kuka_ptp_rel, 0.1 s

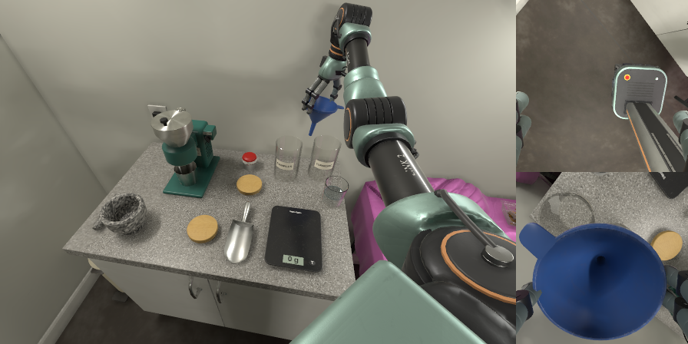R joints 78 43 36 -161 113 54, 573 -621 1191, 14 8 -99, -4 100 8, 106, tips 0 -64 146, 12 59 147, -12 58 146. L joints 12 118 139 -62 77 -47, 314 326 1191, 0 0 -100, 0 -100 0, 126, tips 0 75 145, 12 -74 147, -12 -74 147. Torso joints 776. Camera 120 -49 1543, 59 -42 -68, -58 -81 0

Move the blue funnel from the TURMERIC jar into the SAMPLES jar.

R: PTP_REL {A1 -0.53, A2 -1.77, A3 0.78, A4 0.32, A5 0.02, A6 2.02}
R: GRIP(91.2)
L: PTP_REL {A1 0.13, A2 -0.27, A3 0.06, A4 -0.13, A5 0.23, A6 0.13}
